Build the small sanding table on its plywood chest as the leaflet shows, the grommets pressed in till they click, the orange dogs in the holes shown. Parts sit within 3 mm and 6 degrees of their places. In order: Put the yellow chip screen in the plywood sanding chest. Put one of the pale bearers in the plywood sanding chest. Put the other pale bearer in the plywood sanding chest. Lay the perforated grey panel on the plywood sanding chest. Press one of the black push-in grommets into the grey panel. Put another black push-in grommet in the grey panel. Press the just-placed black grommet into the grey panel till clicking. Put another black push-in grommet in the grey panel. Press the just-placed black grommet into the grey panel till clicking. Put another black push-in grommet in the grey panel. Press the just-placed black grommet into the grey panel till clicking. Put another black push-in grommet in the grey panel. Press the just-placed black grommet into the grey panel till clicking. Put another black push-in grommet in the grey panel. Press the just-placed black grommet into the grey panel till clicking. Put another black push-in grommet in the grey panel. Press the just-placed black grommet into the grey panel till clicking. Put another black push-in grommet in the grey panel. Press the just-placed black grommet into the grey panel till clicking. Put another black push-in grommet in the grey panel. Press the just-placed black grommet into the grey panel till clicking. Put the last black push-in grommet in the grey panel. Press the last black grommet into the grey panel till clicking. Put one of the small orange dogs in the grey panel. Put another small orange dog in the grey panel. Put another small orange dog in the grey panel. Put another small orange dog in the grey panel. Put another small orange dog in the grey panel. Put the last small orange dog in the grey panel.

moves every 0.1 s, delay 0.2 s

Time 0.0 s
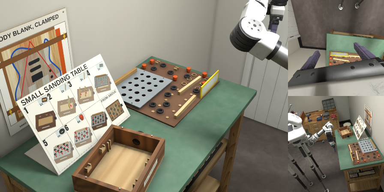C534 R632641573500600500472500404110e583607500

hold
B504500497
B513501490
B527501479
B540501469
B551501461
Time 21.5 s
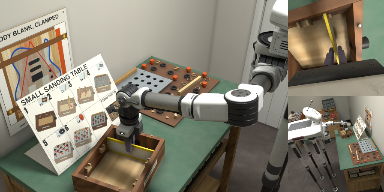C534 R487710476500600500540500591015e567633437

R501476501
R503471504500502500500
R508476510500507500500
R513486516499511500500
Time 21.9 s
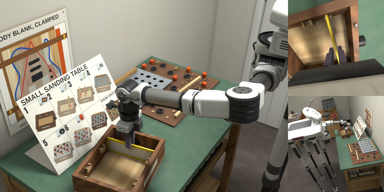C534 R488702477500600500541500591027e568628437

R517494523500515500500
R521498527500518500500
R523500529500519500500
R522501529500519500500
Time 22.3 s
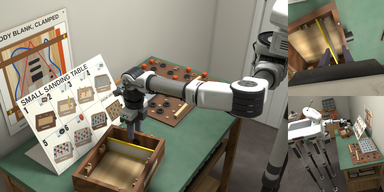C534 R495697486499600499560501580038e570625436

R522501529500519499500
R522502529500519499500
R522503529500519499500
R523504529500519500500
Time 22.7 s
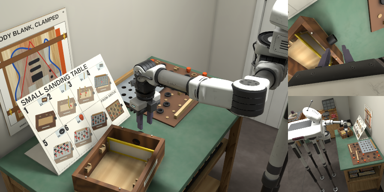C534 R505697499500600499580501560038e569625437

R523504529500519500500
R523504528500518499500
R522504528500518499500e489506506
R522504529501519500500
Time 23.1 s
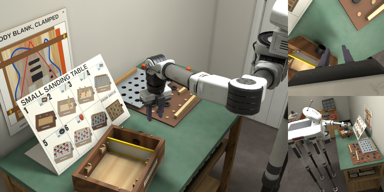C534 R513698510499600499592501539038e566625439

R522504529501519500500
R522504529500519500500
R522504529500519499500
R523504529500519499500
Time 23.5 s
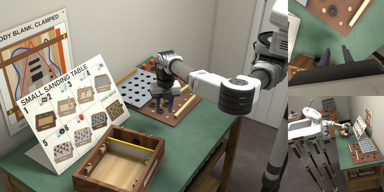C534 R523700522499600500599501512038e561627442

R523504529500519500500
R522504529500519500500
R522505529500519500500
R523505529500519500500
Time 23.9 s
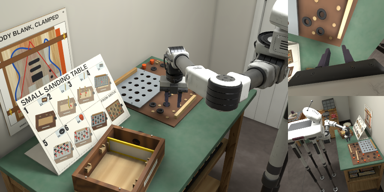C534 R534702536499600500598500479038e552627449

R523504529500518500500
R521504528500518499500
R518505524501515499500
R514505518501511500500
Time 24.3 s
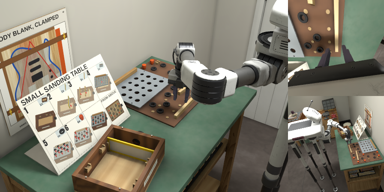C534 R542704547499600500590501456038e543628460

R508505510500506500500
R502505504500503500500
R500504501
hold
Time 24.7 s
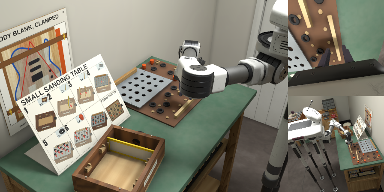C534 R547706553500600500583500444038e539630465

hold
hold
hold
R500506500500500500491
R500514500500500499500
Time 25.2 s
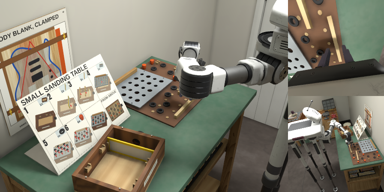C534 R547707553500600500583500444038e539630465

R500522500
R500527500501500499500e498519499
R500524500e498517501
R500517500e498511502
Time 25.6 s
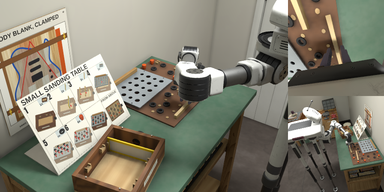C534 R547715553501600501583500444029e538635465

R500509500e499505501
hold
hold
R500499500500500500471
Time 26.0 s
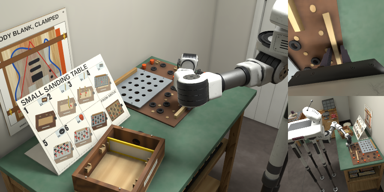C534 R547720554501600501583500444029e537638466

hold
hold
hold
hold
hold
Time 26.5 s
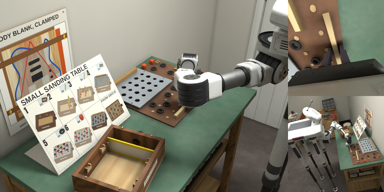C534 R547720554501600501583500444014e537638466

hold
hold
R500493500
R499486499500499500500
R495482492500496500500
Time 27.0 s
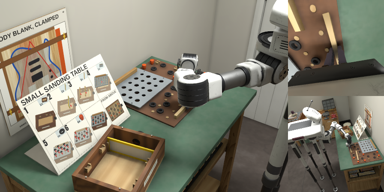C534 R547718553501600501583500444013e537638466

R490482484500492500500
R483484476500486500500
R478486470500482500500
R475487466500481500500
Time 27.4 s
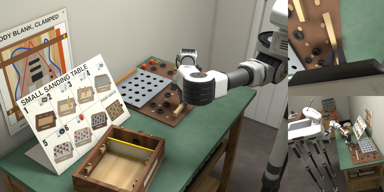C534 R542711546501600501590500457013e543633458

R474487465500481500500
R475487465499481500500
R475487466499480500500
R475487466500480500500
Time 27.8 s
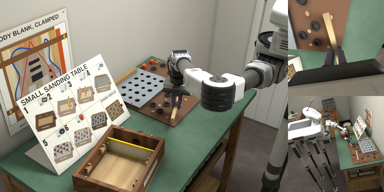C534 R532706533501600501598500481013e555629446

R475488466500481500500e523498482
R475487466500481500500
R475488466499480500500
R475488466499480500500
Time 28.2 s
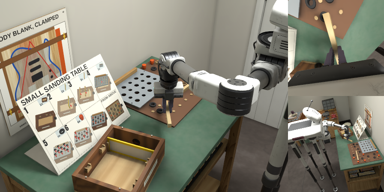C534 R522700518501600502599499510013e565627439

R476489465500481500500
R476490465500481500500
R475492466500480500500
R475495466499480501500
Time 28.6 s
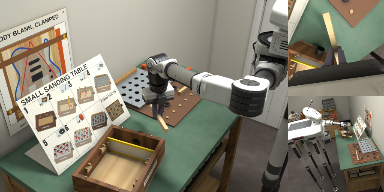C534 R511696503501600501592499539013e571624436

R475498466499481501500
R475499466500481500500
R475500466500481500500
R475500466499480501500
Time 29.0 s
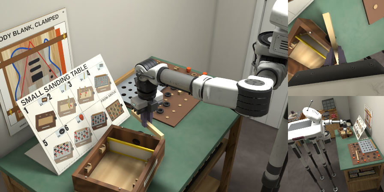C534 R499694487500600501575499567013e573624435

R475500466499480501500
R475500466500481500500
R476501468500482500500
R480504473499485500500
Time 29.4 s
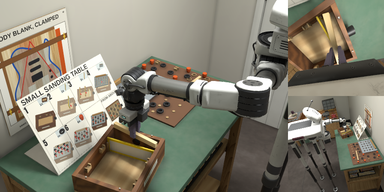C534 R489694474500600501555499583013e571625436

R486506480499488501500
R492506490
R497505497500498500500
R500503500
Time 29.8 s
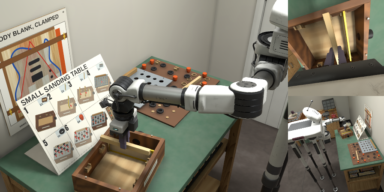C534 R483696465499600500540500592013e569627437

hold
hold
R500500500
hold
hold
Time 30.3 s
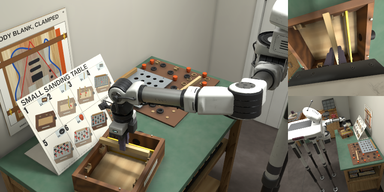C534 R483697465500600500540500592013e568627437

hold
R500501500
R500503500
R500504500
R500505500
R500505500
R500506500
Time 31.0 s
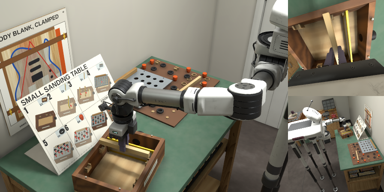C534 R483699465500600500540500592013e568628437

R500506500
R500505500
R500505500
R500505500
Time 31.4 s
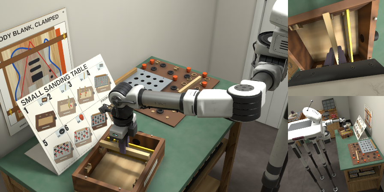C534 R483702465500600500540500592013e568629437

R500505500
R500505500
R500506500
R500506500
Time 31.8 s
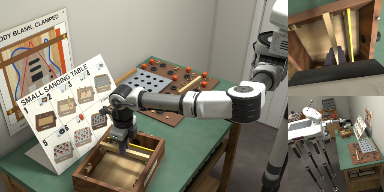C534 R483704465500600500540500592013e568630437

R500504500
R500500500
hold
hold
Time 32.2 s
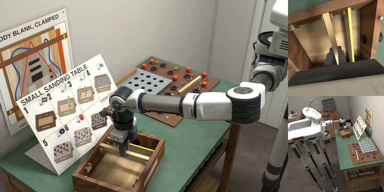C534 R483705465500600500540500592013e568631437

hold
hold
hold
R500500500500500500510
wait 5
R500493500
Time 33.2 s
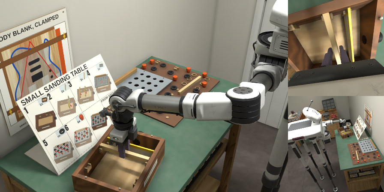C534 R483705465500600500540500592023e568631437

R501486500500500500515
R503482504500502500500
R506483510500504500500
R512488522500509500500
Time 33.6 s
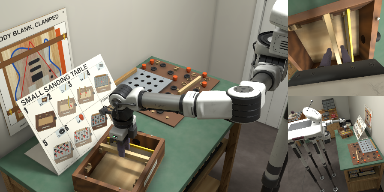C534 R483700465500600500541500591038e568628437

R518495532500513500500
R523499540500516500500
R525500544500518499500
R526500545500519499500
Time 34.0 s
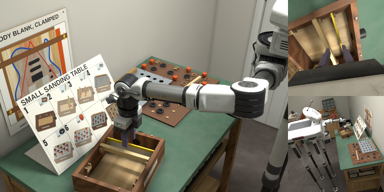C534 R489697476499600500553500585038e570625436

R526501546500519500500
R525502546500518500500
R525502546500518499500
R526502545501519499500
